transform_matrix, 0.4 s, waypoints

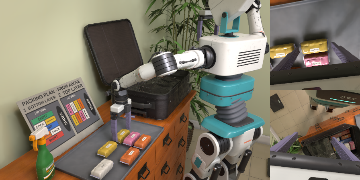R 294 -85 452, 0 0 -100, 0 100 0, 128. L 184 577 46, 0 0 -100, 53 -85 0, 121. Base. Camera -805 1087 687, 81 -48 -35, -51 -86 0
right matrix: -1.000 0.001 0.001 0.294 0.001 1.000 0.002 -0.085 -0.001 0.002 -1.000 0.452; gripper: 0.128
left matrix: 0.849 0.529 0.003 0.184 0.529 -0.849 0.000 0.577 0.002 0.002 -1.000 0.046; gripper: 0.121
base: 0.000 0.000 0.000

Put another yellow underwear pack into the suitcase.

right matrix: -1.000 0.001 0.001 0.293 0.001 1.000 0.002 -0.086 -0.001 0.002 -1.000 0.452
left matrix: 0.848 0.529 0.005 0.183 0.529 -0.848 0.001 0.577 0.005 0.001 -1.000 0.032
